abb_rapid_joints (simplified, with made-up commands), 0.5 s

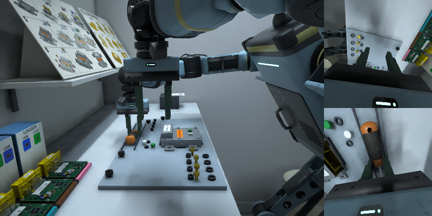R joints 115 6 -88 57 -95 89 -39, 621 -35 31, 1 0 -100, 100 1 1, 26. L joints 151 50 -112 102 109 -89 139, 508 278 182, 0 0 -100, 100 2 0, 48. Torso joints 364. Base. Camera 451 759 308, 8 -97 -23, -100 -7 -4
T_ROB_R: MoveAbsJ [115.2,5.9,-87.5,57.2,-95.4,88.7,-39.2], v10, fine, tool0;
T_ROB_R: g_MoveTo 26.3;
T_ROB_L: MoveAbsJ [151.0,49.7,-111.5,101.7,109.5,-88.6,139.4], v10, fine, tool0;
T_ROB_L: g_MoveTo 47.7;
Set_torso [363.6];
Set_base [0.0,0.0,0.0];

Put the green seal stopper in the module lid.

T_ROB_R: MoveAbsJ [115.6,5.9,-87.4,57.4,-95.2,89.1,-39.2], v10, fine, tool0;
T_ROB_R: g_MoveTo 38.3;
T_ROB_L: MoveAbsJ [150.5,49.1,-111.2,101.7,109.4,-88.4,138.1], v10, fine, tool0;
Set_base [-0.1,0.1,0.0];
